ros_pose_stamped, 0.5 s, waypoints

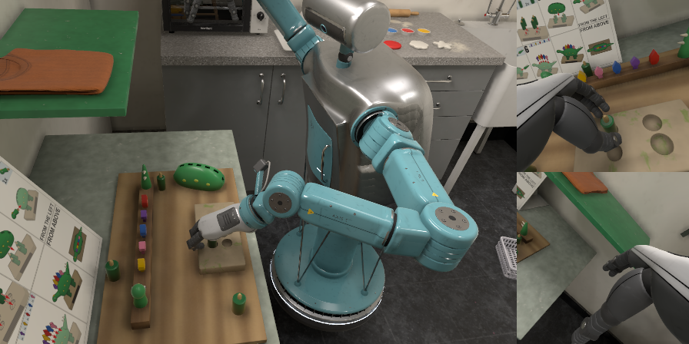R 461 -155 347, 0 0 -100, 100 0 0, 96, tips 15 -12 123, 21 106 124, 4 106 125. L 543 337 60, 6 -41 -91, -98 -19 2, 38, tips 15 -20 124, 21 -73 126, 4 -73 125. Base. Camera 643 907 720, -24 -73 -63, -97 25 8
right_pose: {position: {x: 0.4605, y: -0.1549, z: 0.3473}, orientation: {x: 0.707, y: 0.707, z: 0.000, w: 0.000}}
right_gripper: {position: 0.0960}
right_thumb: {thumb_x: 0.0150, thumb_y: -0.0120, thumb_z: 0.1231}
right_index: {index_x: 0.0212, index_y: 0.1056, index_z: 0.1243}
right_middle: {middle_x: 0.0040, middle_y: 0.1063, middle_z: 0.1253}
left_pose: {position: {x: 0.5431, y: 0.3369, z: 0.0604}, orientation: {x: 0.754, y: -0.622, z: 0.158, w: 0.141}}
left_gripper: {position: 0.0377}
left_thumb: {thumb_x: 0.0153, thumb_y: -0.0204, thumb_z: 0.1244}
left_index: {index_x: 0.0210, index_y: -0.0734, index_z: 0.1255}
left_middle: {middle_x: 0.0043, middle_y: -0.0729, middle_z: 0.1250}
base: {forward: 0.0000, left: 0.0000, turn_left: 0.000}

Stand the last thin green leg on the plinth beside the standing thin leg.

right_pose: {position: {x: 0.4603, y: -0.1550, z: 0.3475}, orientation: {x: 0.707, y: 0.707, z: 0.000, w: 0.000}}
left_pose: {position: {x: 0.5447, y: 0.3474, z: 0.1189}, orientation: {x: 0.779, y: -0.595, z: 0.151, w: 0.128}}
left_gripper: {position: 0.0378}
left_thumb: {thumb_x: 0.0153, thumb_y: -0.0205, thumb_z: 0.1244}
left_index: {index_x: 0.0207, index_y: -0.0733, index_z: 0.1255}
left_middle: {middle_x: 0.0044, middle_y: -0.0725, middle_z: 0.1250}
